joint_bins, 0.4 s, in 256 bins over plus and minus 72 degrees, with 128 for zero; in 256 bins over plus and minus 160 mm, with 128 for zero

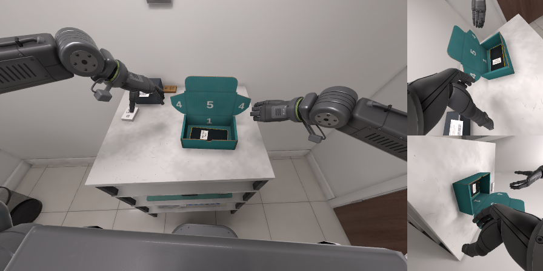R joints 71 71 -74 128 69 -46 -47, 494 -188 976, 71 -11 -70, -1 99 -17, 50, tips 13 8 104, 18 70 105, 3 71 105, -10 71 102, -23 72 92. L joints 124 64 -118 120 99 -53 -6, 469 203 1026, 7 16 -99, -55 83 9, 81, tips 13 9 104, 17 -87 105, 3 -88 105, -10 -88 102, -23 -84 88. Torso joints 689. Base. Camera 126 4 1350, 59 3 -81, 6 -100 0

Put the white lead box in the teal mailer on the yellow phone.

128 128 128 128 128 128 128 158 128 128 128 128 128 128 128 128 128 128 128 128 128 128 128 104 136 136 92 169 135 35 255 128 128 128 128 128 128 128 128 128 128 128 128 128 128 128 127 128 128 128
